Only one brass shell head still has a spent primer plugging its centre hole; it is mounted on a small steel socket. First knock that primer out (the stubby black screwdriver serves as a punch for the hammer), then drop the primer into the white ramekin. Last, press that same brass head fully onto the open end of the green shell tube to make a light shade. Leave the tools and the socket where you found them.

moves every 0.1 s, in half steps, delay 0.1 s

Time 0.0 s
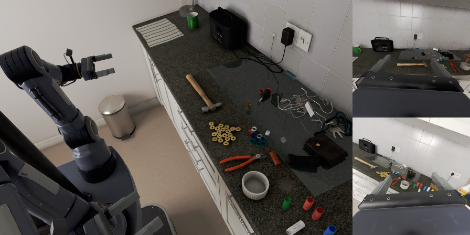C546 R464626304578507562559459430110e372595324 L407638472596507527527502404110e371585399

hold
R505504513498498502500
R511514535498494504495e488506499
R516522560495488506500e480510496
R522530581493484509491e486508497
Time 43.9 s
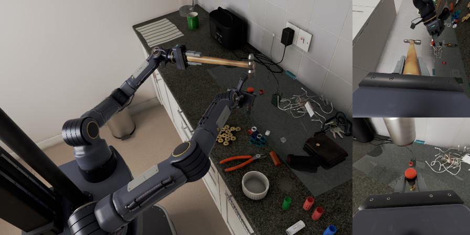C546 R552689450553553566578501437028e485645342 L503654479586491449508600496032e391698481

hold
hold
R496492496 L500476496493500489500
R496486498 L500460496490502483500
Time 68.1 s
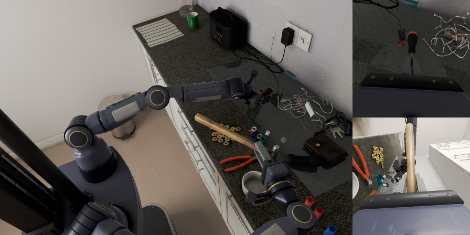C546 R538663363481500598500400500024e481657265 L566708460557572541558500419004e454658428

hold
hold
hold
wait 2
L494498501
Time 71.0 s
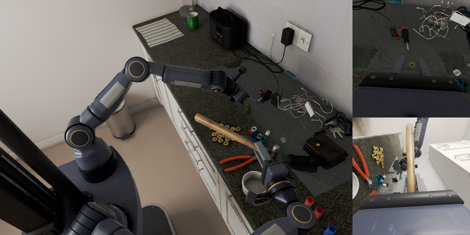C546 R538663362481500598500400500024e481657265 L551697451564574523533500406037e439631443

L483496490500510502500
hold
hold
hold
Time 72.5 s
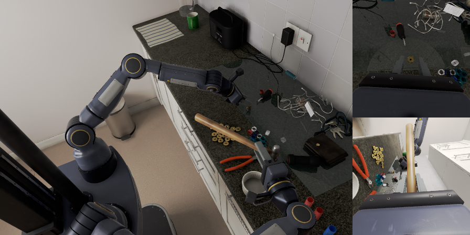C546 R538663362481500598500400500024e481657265 L549699449564575517526500403037e436630446

L511522507
L508518505
L502516502
hold
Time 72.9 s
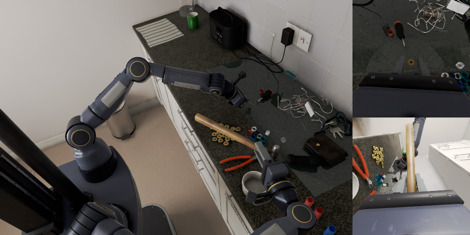C546 R538663363481500598500400500024e481657265 L552704450565574516525499403034e439635446

L496502500
hold
L496498500500500500467
hold
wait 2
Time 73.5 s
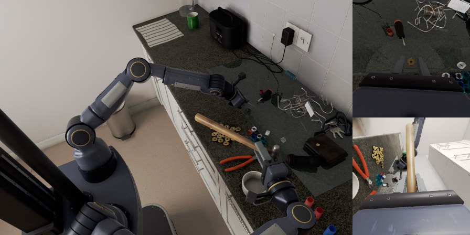C546 R538663362481500598500400500024e481657265 L552705450565574516525499403034e439636446

L498498502
hold
hold
hold
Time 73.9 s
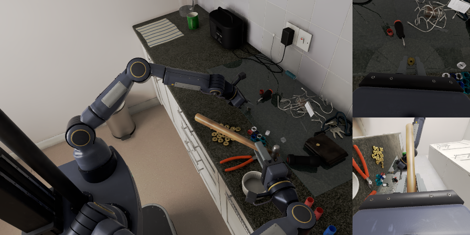C546 R538663362481500598500400500024e481657265 L552705450565574516525499403020e439636446

L496478502
L492456503
L481448510500498498500
L466454523
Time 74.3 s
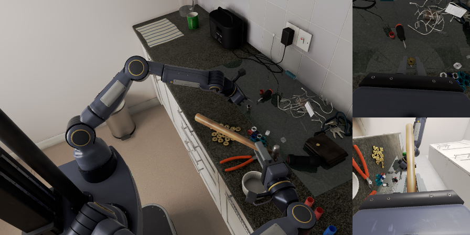C546 R538663363481500598500400500024e481657265 L551699450565574516525499403019e438634447

L443460543500496498500
L426462555500494498500
L415464562502494498500
L411464563502494498500
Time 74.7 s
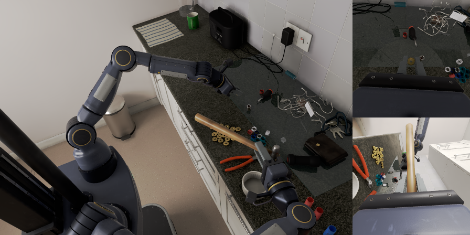C546 R538663363481500598500400500024e481657265 L539690460566573520529500404019e427624452

L413466562500494498500
L416466560500494498500
L415464562500494498500
R496498504 L415464564500494496500
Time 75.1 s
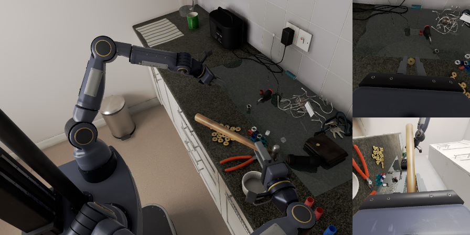C546 R538663363481500598500400500024e481657265 L520683474566571523533500406019e410614457

R492500515495502506500 L415466562500494496500
R489504533491504511500 L415466562502494498500
R483506553488506517500 L415464562502494498500
R479508566484508522500 L415464564500494498500
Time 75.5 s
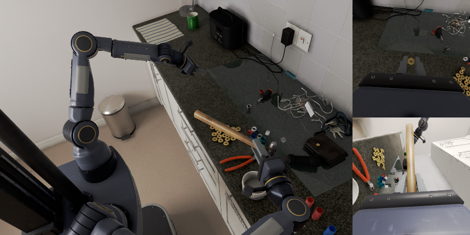C546 R536665368483503598506400504024e481655265 L502675487567569527537500407019e392607458

R477510572481508526500 L413464564500494496500
R474512576479508528500 L413466564502494496500
R474512576479508528500 L420466558502494498500
R477512574479510526500 L431470549500494498500
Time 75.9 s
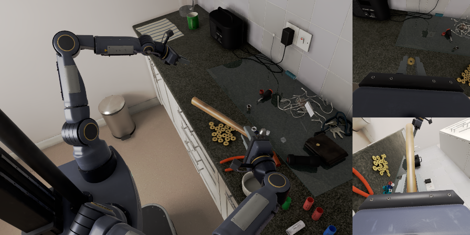C546 R531668384487515598527405518024e483647271 L484668501567567531542500409019e376603457

R474512576479510528500 L444476541
R475512574481508528500 L461484526500498498500
R475512574481508526500e510470563 L480492514
R475512574479508526500e507470567 L494496503
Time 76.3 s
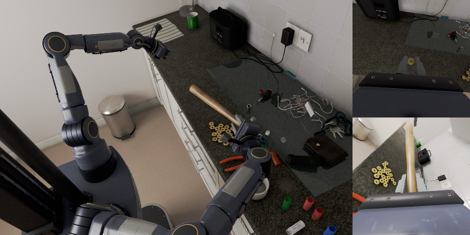C546 R526671401489527596548417529024e485639283 L473664509567567533544500410019e367602455

R475512574479508528500
R475512574479510528500
R473512574479510526500
R473512574479508526500
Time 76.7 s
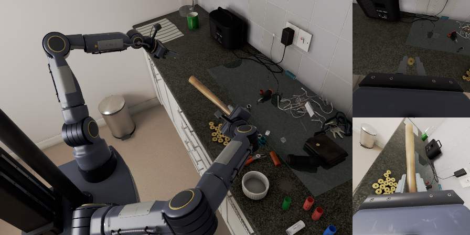C546 R521675417489540591566434537024e486632298 L473664509567567533544500410019e367602455

R472520578479508528500
R470528581481510528500
R470534583481510526500
R469538585481508526500
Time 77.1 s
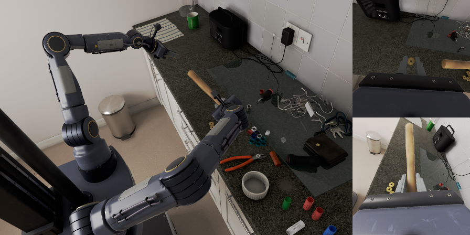C546 R515681435485550585580456540024e485628318 L473664509567567533544500410019e367602455

R469540585481508526500
R467542585481510526500
R467540585481510526500
R470540583481508526500
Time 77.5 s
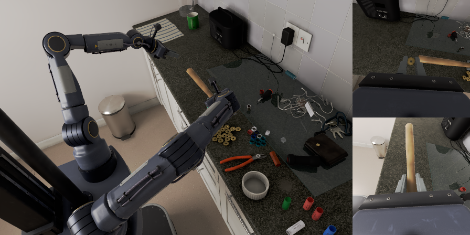C546 R509690455479559578589479540024e481634341 L473664509567567533544500410019e367602455

R475536570484508520500
R478538560488506519500
R486538537493504511500
R492544515497502506500 L498498496
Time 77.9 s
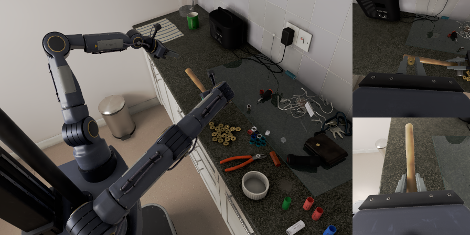C546 R503700470472564572593498537024e473651364 L473664509567567533544500410019e367602455

R500538504
R500532496
R500516496
R498502496
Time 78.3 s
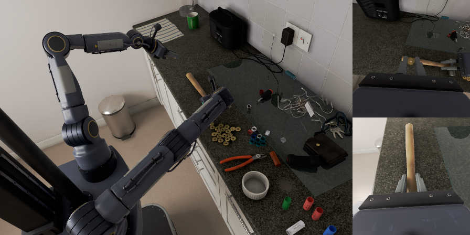C546 R503709472472564571593500537024e471661368 L473664509567567533544500410019e367602455

hold
hold
hold
hold
R499494494 L498496496
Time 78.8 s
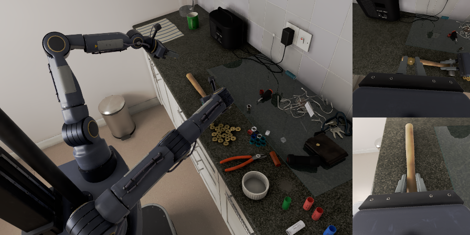C546 R503709472472564571593500537024e471662368 L473664509567567533544500410019e367602455

R499492490 L499496494
hold
L499496494
hold
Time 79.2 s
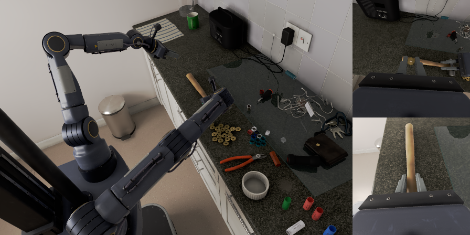C546 R503708471472564572593500537024e472660367 L473664509567567533544500410019e367602455

hold
L498498498
R498498496
R498502496
R497504494
R497504494
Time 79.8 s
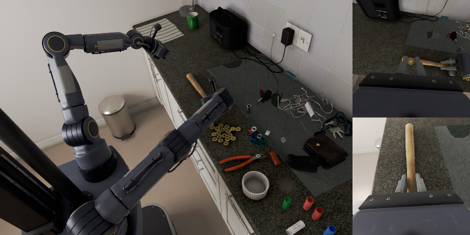C546 R503709471472564571593500537024e472661367 L473664509567567533544500410019e367602455

R498502496
R498504496
R496504496
R497504494
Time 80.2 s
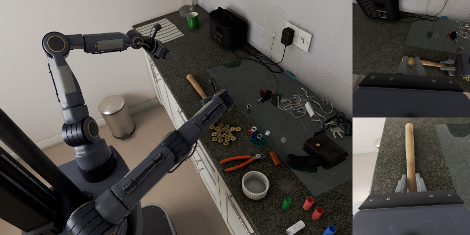C546 R503711471472564572593499537024e472661367 L473664509567567533544500410019e367602455

R496504496
hold
hold
R498498496
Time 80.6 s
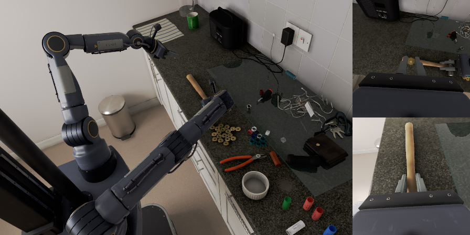C546 R503711471472564572593500536024e472662367 L473664509567567533544500410019e367602455

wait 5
R496498496500500498528
hold
hold
R498498496500500500500
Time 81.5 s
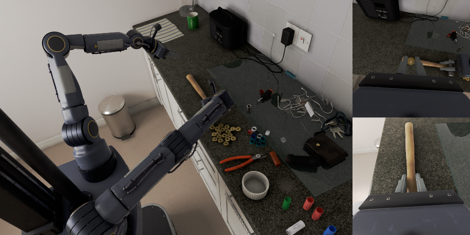C546 R503711471472564572593500536024e472661367 L473664509567567533544500410019e367602455

hold
hold
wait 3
R498498498
R498500498
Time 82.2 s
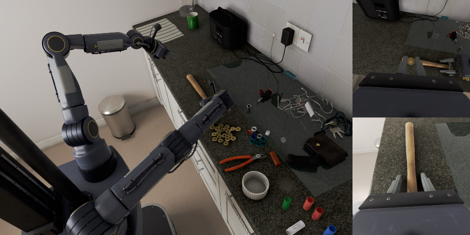C546 R503711471472564572593500536052e472661367 L473664509567567533544500410019e367602455

hold
hold
R499478492
R501456488
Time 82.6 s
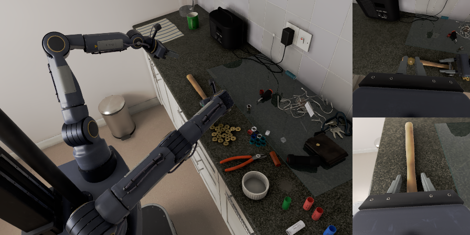C546 R503711471472564572593500536052e472661367 L473664509567567533544500410019e367602455

R508438481502506498500
R512438477502512498497
R523452474504520498500
R527474475506528501500
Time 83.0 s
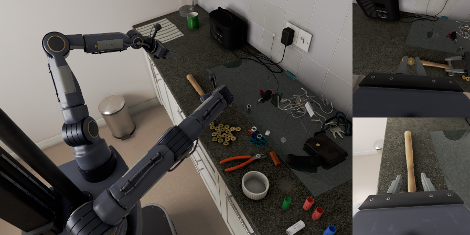C546 R505700468476564573595499532052e474649361 L473664509567567533544500410019e367602455

R531486473506534499500
R533488473506536499500
R533488471506536497500
R533488471508534497500
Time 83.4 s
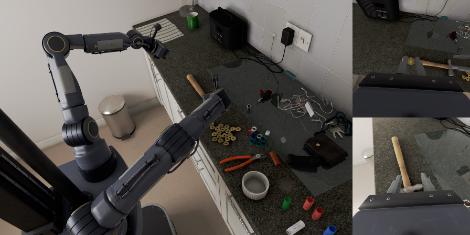C546 R512697463495560580600497509052e476637352 L473664509567567533544500410019e367602455

R533488471508534499500
R533488471508536499494
R533488471506536499500
R531490469506534499500
